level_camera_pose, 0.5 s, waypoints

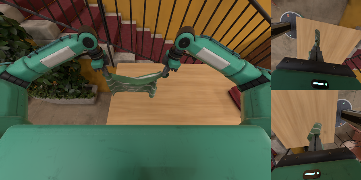R 172 404 374, -14 99 -1, 0 -1 -100, 3. L -171 402 372, 10 100 0, 1 0 100, 2. Base. Head 0 57. Camera 1607, 0 84 54, 100 0 0
R543601344486599499500499400003 L457600343510600500501500600002 B500500500 E500500

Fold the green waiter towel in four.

R543601344486599499500499400001 L457601343510600500501500600002 B479459501
